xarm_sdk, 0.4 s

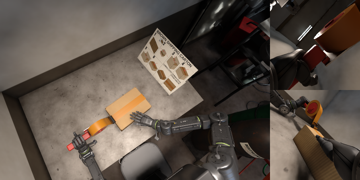R 403 -90 824, 28 19 -94, 77 55 34, 25, tips 47 87 62, 22 120 82, 3 129 85, -15 121 82, -34 103 72. L 529 277 962, 94 3 35, 34 21 -92, 0, tips 2 -22 100, 16 -26 68, 5 -26 68, -7 -21 66, -16 -24 66. Base. Camera 353 81 1821, 25 -24 -94, -51 -86 8
right.set_servo_cartesian([403.3, -89.6, 823.7, 160.4, 0.6, 125.4])
right.set_gripper_position(261)
right.move_thumb(47.0, 87.4, 62.3)
right.move_index(22.1, 120.4, 81.5)
right.move_middle(3.2, 129.1, 85.2)
right.move_ring(-15.0, 121.4, 82.1)
right.move_little(-33.6, 103.0, 71.8)
left.set_servo_cartesian([528.8, 277.1, 961.6, -69.0, 10.9, -83.8])
left.set_gripper_position(0)
left.move_thumb(1.7, -22.5, 100.0)
left.move_index(16.0, -26.2, 67.6)
left.move_middle(4.7, -26.3, 67.6)
left.move_ring(-7.0, -21.3, 65.6)
left.move_little(-16.1, -24.4, 66.2)
base.move(0.0, 0.0, 0.0)

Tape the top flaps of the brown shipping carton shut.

right.set_servo_cartesian([400.3, -91.4, 811.2, 163.9, 0.2, 125.6])
right.set_gripper_position(103)
right.move_thumb(46.7, 87.8, 62.4)
right.move_index(23.8, 111.3, 90.5)
right.move_middle(5.2, 108.1, 103.2)
right.move_ring(-12.5, 115.4, 88.1)
right.move_little(-33.0, 102.8, 71.9)
left.set_servo_cartesian([530.4, 271.1, 961.8, -69.4, 12.8, -83.5])
left.move_thumb(1.7, -24.6, 99.9)
left.move_index(16.0, -25.4, 62.9)
left.move_middle(4.2, -25.3, 61.0)
left.move_ring(-6.6, -21.6, 62.2)
left.move_little(-12.8, -22.8, 61.0)
